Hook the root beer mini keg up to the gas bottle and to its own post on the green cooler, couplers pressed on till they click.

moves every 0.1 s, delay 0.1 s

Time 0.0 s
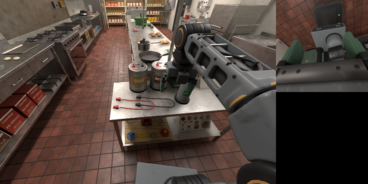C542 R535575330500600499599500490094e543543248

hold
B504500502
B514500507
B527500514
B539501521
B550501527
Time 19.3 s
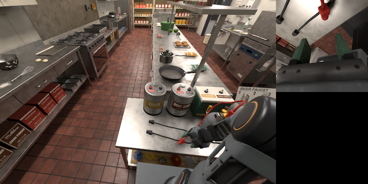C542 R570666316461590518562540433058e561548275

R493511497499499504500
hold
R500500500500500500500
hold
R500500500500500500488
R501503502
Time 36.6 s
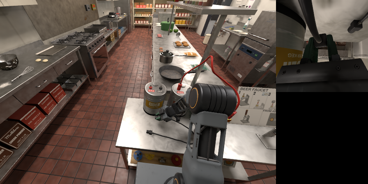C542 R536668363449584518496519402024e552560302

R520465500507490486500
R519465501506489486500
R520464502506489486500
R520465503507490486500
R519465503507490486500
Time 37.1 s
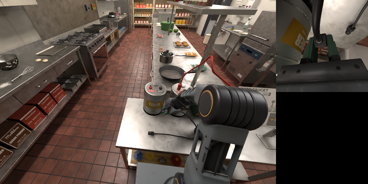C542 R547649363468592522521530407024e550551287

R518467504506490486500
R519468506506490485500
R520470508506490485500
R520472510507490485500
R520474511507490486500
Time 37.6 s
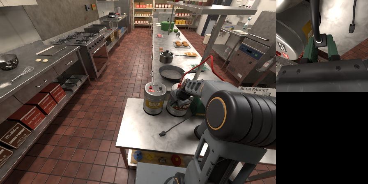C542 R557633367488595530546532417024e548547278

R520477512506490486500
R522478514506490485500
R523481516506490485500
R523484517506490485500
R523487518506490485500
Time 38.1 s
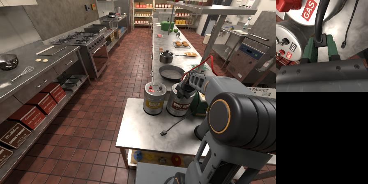C542 R569622374506592539568525431024e548547278

R524489520507490485500
R525491520507490485500
R526493521506490485500
R526495522506490485500
R526497522506491485500
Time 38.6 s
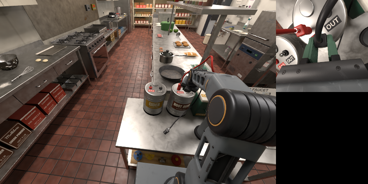C542 R582618386520583552585512448024e551549283

R525498521506491486500
R521499517505493489500
R514500512504495493500
R508500507502497496500
R504500503501499498500
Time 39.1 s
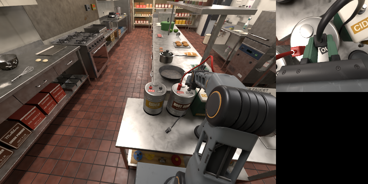C542 R591617394527575561591501459024e554551288

hold
hold
R500499499
hold
hold
R500500500
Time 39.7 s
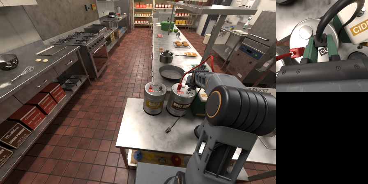C542 R591617394527574561591500459024e554551288

hold
hold
R500501501500500499500
R500503502
R500504503
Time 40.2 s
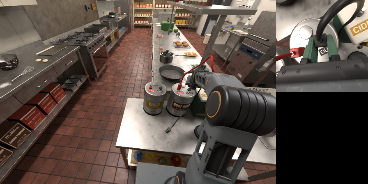C542 R591618394528574561591500459024e554551288

R501504502500500499500
R501505502
R500506501
R500505501
R500505500
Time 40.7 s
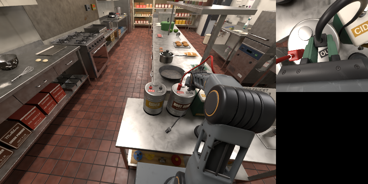C542 R591620395528574561591499459024e554552290

R501505500
R500507500
R500507500499500500500
R500507500
R500509500
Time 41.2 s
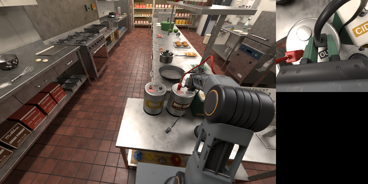C542 R592622395529573561591499459024e554553291

R500510500
R500509500
R500511500
R500513501
R500515501
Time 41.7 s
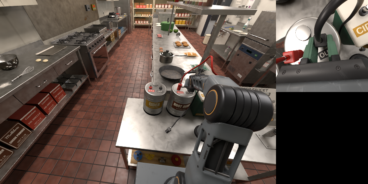C542 R592624396529573562591499459024e554553291

R500516501
R500517501
R500517501
R501519501
R501501502500500500500
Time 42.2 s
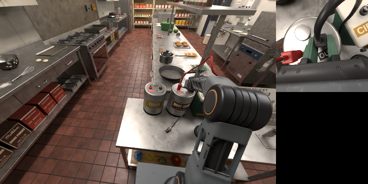C542 R592625396530571563591499459024e555553292

hold
hold
hold
hold
hold
R500499502
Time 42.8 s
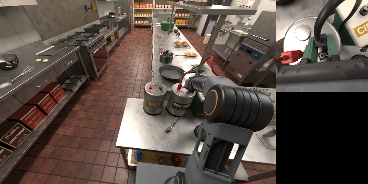C542 R592625395530572563591499459024e554553291

R500497501
hold
hold
hold
R500500500500500500500
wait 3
R500500500500500500534
hold
hold
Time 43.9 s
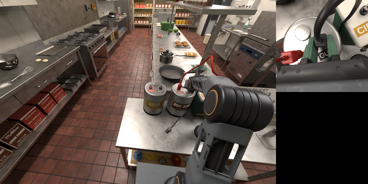C542 R591625395529572563591499459024e554553291

hold
hold
hold
hold
hold
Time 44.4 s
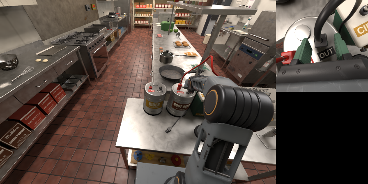C542 R591625395529572563591499459058e554553291

hold
R498499496499501501500
R495497490498502503500
R491495480496503506500
R486496470493505509500
R482500463491507511500
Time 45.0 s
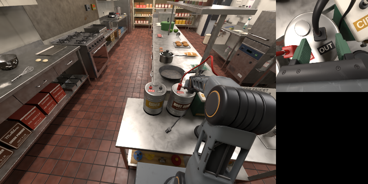C542 R589623389527576559589503455058e552550285

R478503460490508513500
R477509461490508513500
R476515462489507513500
R474521465489507513500
R473526467489508513500
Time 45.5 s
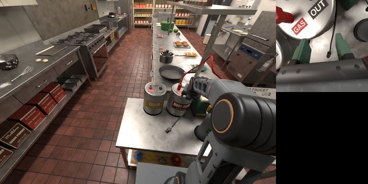C542 R577628369515590541581513442058e548546275

R472531469488508512500
R472536471487508512500
R472539474488508512500
R472541475488507512500
R472541476488507511500
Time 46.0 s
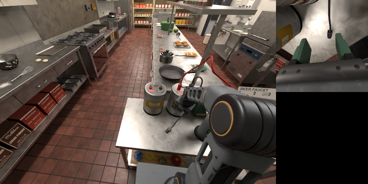C542 R562646353499598519568515428058e548547278

R473541477487507511500
R475538479488507510500
R477535480489506510500
R482526485492504507500
R489516490494503505500
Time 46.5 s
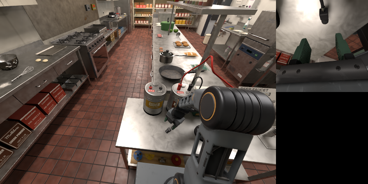C542 R549666341482598499556509418058e549552290

R495507496
hold
R500500500
hold
R500500500500500500488
R501505501498500502500
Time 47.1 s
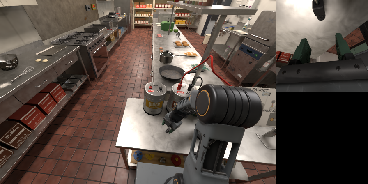C542 R547669340479598496554508416058e549553292

R503511503496499503500
R507521505493499505500
R510528507491499507500
R510532507492499507500
R509530507495499505500
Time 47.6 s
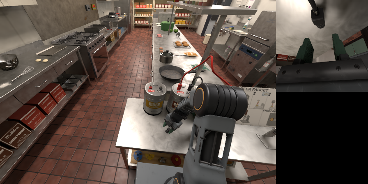C542 R550678342471594485555503417046e555563305

R506523504
R504515503
R502507501
hold
hold
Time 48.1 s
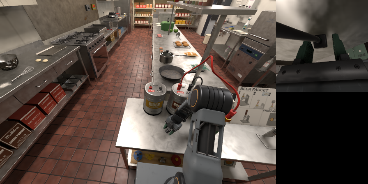C542 R552687344468593482555503417046e558569311

R500500500
R500500500499500500460
R500500500499500500460
R500500500500500500460
hold
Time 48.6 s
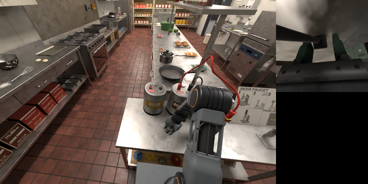C542 R552687344468593481555502417044e558569311

R500500500500500500460
R500500500500500500465
hold
hold
hold
R504496502500499498500
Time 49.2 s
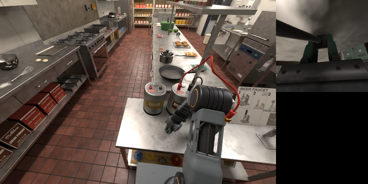C542 R552687344468593481555502417024e558569311

R508490504500499496500
R513479505501499492500
R517468506501498487500
R513459505502498483500
R507456502503498481500
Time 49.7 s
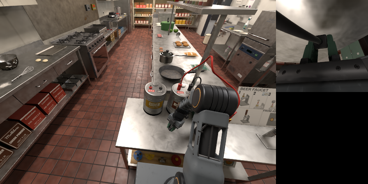C542 R558677346482597482557495418024e554561303

R500457499504499481500
R497457498504501482500
R497458499505502482500
R499459500506503482500
R504462503507504483500
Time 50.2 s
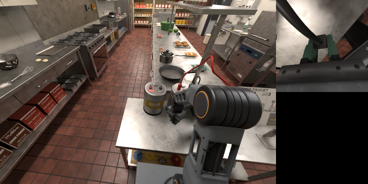C542 R558654346516598490553483417024e545549285

R511465508508504483500
R523468514508505484500
R534470519508505484500
R542475523508505486500
R546481525508505488500
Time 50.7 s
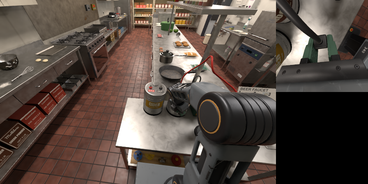C542 R570636352543590501540482410024e545547280

R548485526507504491500
R549488526506503492500
R550491525506503493500
R549493525506503494500
R550494526505503494500
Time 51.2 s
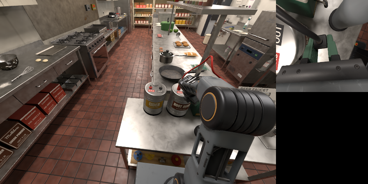C542 R595629366556582508531488406024e551552289

R550495526505503494500
R549497526505502495500
R549497526504502496500
R549498525504502496500
R550499525504502496500
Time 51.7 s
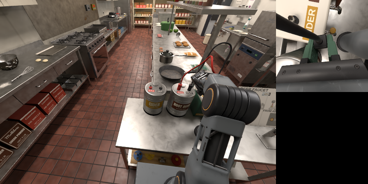C542 R621627380564576511525493403024e562561302

R551499525504502497500
R550499525504501497500
R548500525504501497500
R544500523503501497500
R534501517502501498500
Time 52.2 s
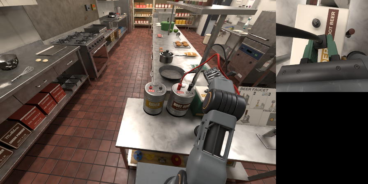C542 R646626393568572513521498402024e575581314

R522501511
R512501506501500499500
hold
hold
hold
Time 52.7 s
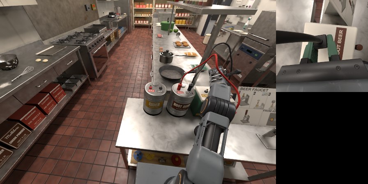C542 R655626398570570514520499402024e578590317

hold
hold
hold
hold
hold
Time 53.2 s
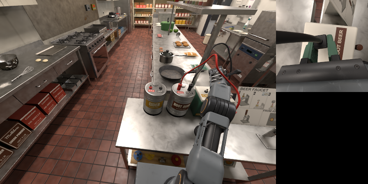C542 R654626398570571514520499402024e578590317

hold
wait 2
R501501500501500500500
R502503500
R503505500501500500500
R503505500
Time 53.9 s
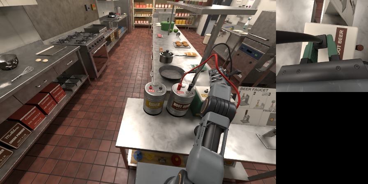C542 R655627398570570514520500402024e579590317

R502505499
R501505499
R500506500
R499506500
R499508500
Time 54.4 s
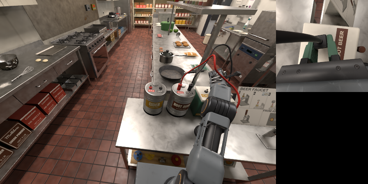C542 R656629398570570515520501402024e579590317

R499509500
R499508500
R499510500
R499511500
R499511500
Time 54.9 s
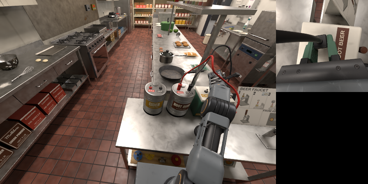C542 R656631398570569515520501402024e579591317

R499513500
R499514500
R499516500
R499518500
R500519500
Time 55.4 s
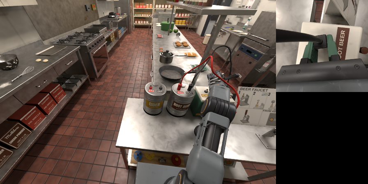C542 R656633398571568516520501402024e579590317

R500519500
R500522500
R501502502500500500500
hold
hold
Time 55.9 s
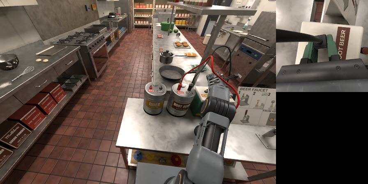C542 R656633398572567515520501402024e579590317

hold
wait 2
R501499501
R500498501
R500497501
hold
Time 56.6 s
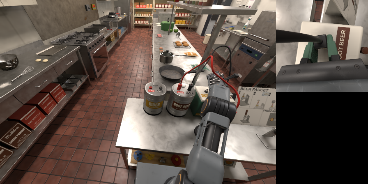C542 R656633398572568515520501402024e579590317

hold
R500500500500500500500
hold
hold
hold
R500500500500500500534
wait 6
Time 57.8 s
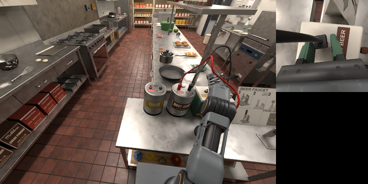C542 R656633398572568515520501402046e579590317

hold
hold
hold
R499498499500499499500
R496494498500498498500
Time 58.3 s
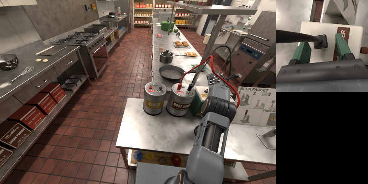C542 R656633397572567516521501402058e579589316

R490489495500495496500
R481485489499492493500
R472483483499489490500
R464483477499488489500
R459487473499488490500
